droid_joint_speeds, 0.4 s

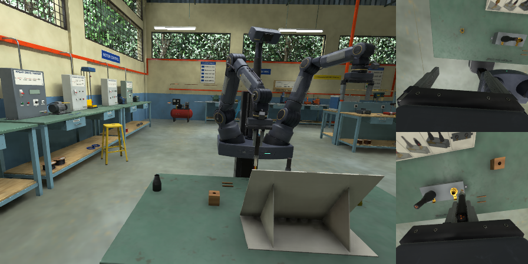R joints -47 35 -29 100 -3 57 26, 433 -63 274, 0 -1 -100, -5 -100 1, 19. L joints 15 -6 -3 81 -20 98 -21, 313 422 500, 0 0 -100, 0 -100 0, 110. Torso joints 589. Base. Camera 1428 -295 515, -98 -5 -19, -6 100 3

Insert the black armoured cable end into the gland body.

[-0.19, 0.09, 0.07, -0.01, 0.05, 0.00, 0.23, 1.00, 0.00, 0.00, 0.00, 0.00, 0.00, 0.00, 0.00, 0.00, 0.000, 0.000, 0.000, 0.000]
